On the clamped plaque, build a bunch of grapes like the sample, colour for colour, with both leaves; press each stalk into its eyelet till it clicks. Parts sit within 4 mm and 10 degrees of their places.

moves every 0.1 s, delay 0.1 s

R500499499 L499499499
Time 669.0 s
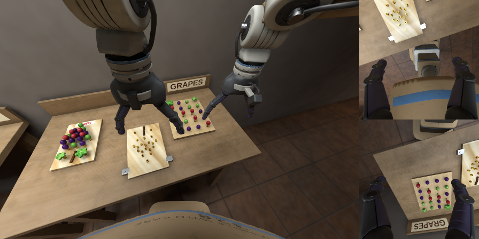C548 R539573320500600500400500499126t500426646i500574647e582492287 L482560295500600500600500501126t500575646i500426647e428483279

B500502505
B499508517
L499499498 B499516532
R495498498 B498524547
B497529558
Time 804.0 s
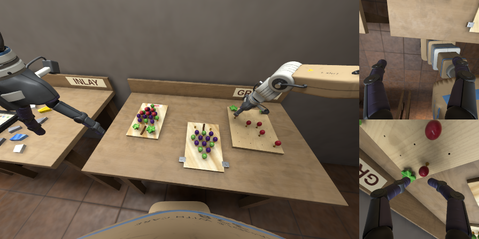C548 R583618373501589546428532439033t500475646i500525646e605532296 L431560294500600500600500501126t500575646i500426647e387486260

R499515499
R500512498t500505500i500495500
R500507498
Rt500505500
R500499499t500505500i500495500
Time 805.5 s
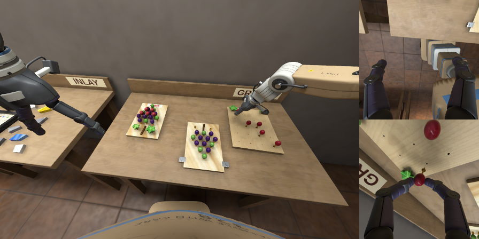C548 R583616372501589546428532439017t500483646i500517646e605532295 L431560294500600500600500501126t500575646i500426647e387486260

R475479474
R468489468500499499500
R465496465e494493502
R464498464500499500500e490492504
R465499465
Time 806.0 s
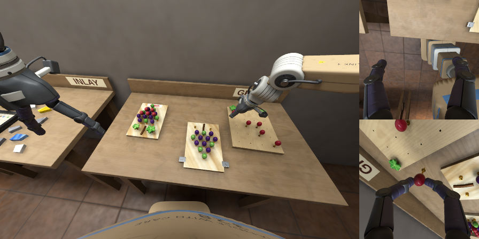C548 R568608358501588547429533438017t500483646i500517646e606525294 L431560294500600500600500501126t500575646i500426647e387486260

R465500465499499500500
R464499464499498500500
R464499464
R464499465
R469501469
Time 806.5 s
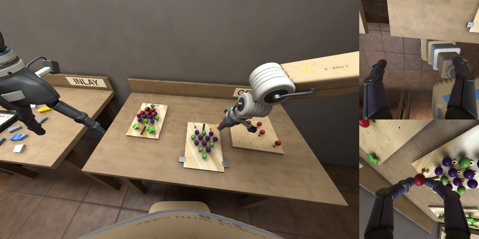C548 R549608339500589546430533437017t500483646i500517646e597522298 L431560294500600500600500501126t500575646i500426647e388486260

R474503473e468491507
R484507482e475491504
R491509490e485498503
R497506495
R500501498500499501500
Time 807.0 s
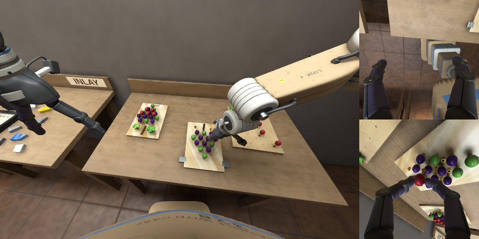C548 R539612329500589546430533437017t500483646i500517646e582519302 L431560295500600500600500501126t500575646i500426647e388486260

R501499499
hold
hold
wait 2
R502499499
hold
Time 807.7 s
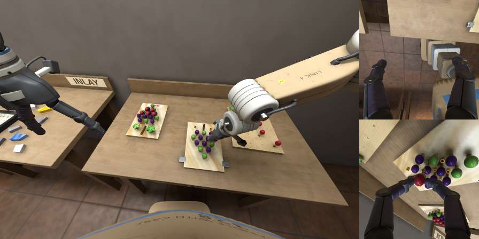C548 R539612329499589546430532436017t500483646i500517646e583520302 L431560294500600500600500501126t500575646i500426647e388486260

hold
hold
R500506498499500500500t500519491i500472486
R500514498498500501500t500523489i500467483
R501517499i500467482
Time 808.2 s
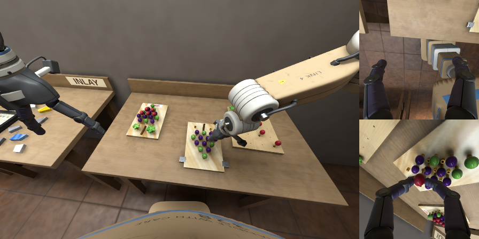C548 R539613329499589545430532436017t500484646i500517646e583521302 L431560294500600500600500501126t500575646i500426647e388486260

R502516499
R501513499
R500510498
R500509498
R501509499
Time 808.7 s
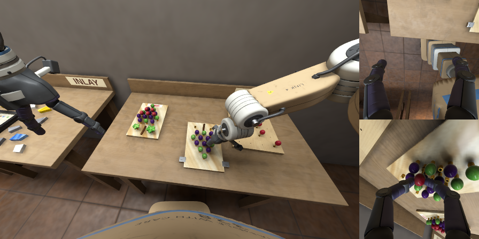C548 R539622329498590544430531435016t500484645i500517646e583527303 L431560294500600500600500501126t500575646i500426647e388486260

R501508498
R501509498
hold
R501507498
R501501498
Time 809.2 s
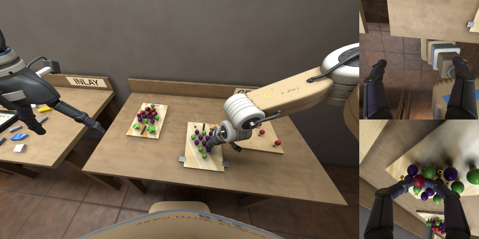C548 R539623330498589545430532436016t500483645i500515645e583529304 L431560295500600500600500501126t500575646i500426647e388486261

R501495499
R501495499
hold
hold
hold
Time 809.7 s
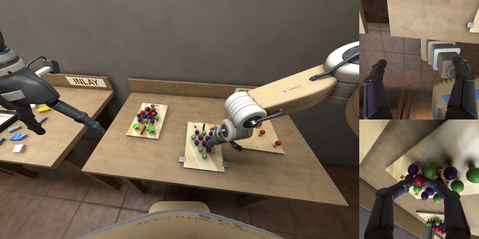C548 R539623329498590544430530435016t500484645i500516646e583528303 L431560294500600500600500501126t500575646i500426647e388486260

Rt500517492i500474488
Rt500506498i500491497
R500497498500500500500t500499500i500501500
Rt500497500i500503500
Rt500496500i500504500
hold
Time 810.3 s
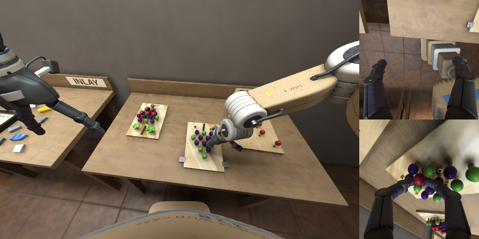C548 R539622329498590544430530435021t500481646i500519646e583528303 L431560294500600500600500501126t500575646i500426647e388486260

Rt500497500
hold
Rt500498500i500501500
Ri500501500
R500499498i500501500
R500498498
R501495499
R503487500e505488497
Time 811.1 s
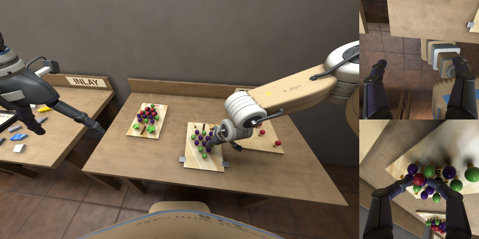C548 R539622329498590544430530435029t500477646i500522646e583528303 L431560294500600500600500501126t500575646i500426647e388486260

R508482503
R523484510
R538488517500501500500t500499500i500501500
R548494522
R551498523501501500500t500499500i500501500
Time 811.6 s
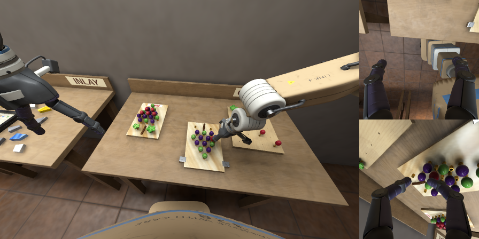C548 R548615333499590544430530436031t500476646i500524647e594523300 L431560294500600500600500501126t500575646i500426647e388486260

R552499524501502499500e539504480
R551498524t500499500e533503480
R550498524501501499500i500501500e528503481
R550499523
R547499522502501500500
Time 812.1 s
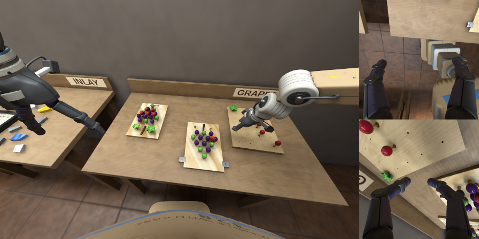C548 R575615347500589545428531438033t500475646i500524647e614525289 L431560294500600500600500501126t500575646i500426647e387486260

R541500518e515512489
R530504513501501499500e509514494
R520506509e503511499
R509504504e500503500
Re499501501
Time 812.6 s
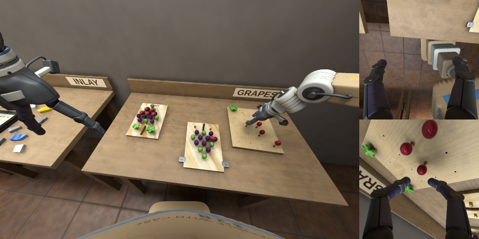C548 R594617356501589546428532439034t500475646i500525647e621530283 L431560294500600500600500501126t500575646i500426647e387486260

hold
hold
hold
hold
R498498499
R497498499
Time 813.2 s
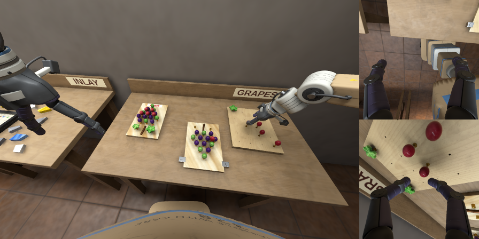C548 R595618357502589546428533439034t500475646i500525647e621531283 L431560294500600500600500501126t500575646i500426647e387486260

hold
hold
hold
R500507498
R500516498
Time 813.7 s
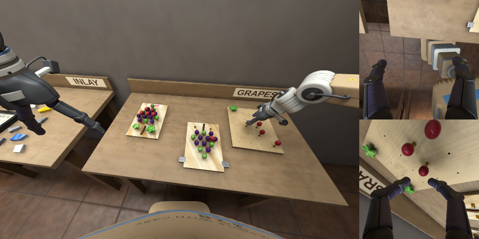C548 R594618357502589546428533439034t500475646i500525647e621530284 L431560294500600500600500501126t500575646i500426647e387486260

R500516499
R499511499t500505500i500495500
R499506499
Rt500505500i500495500
R500499499t500505500i500495500
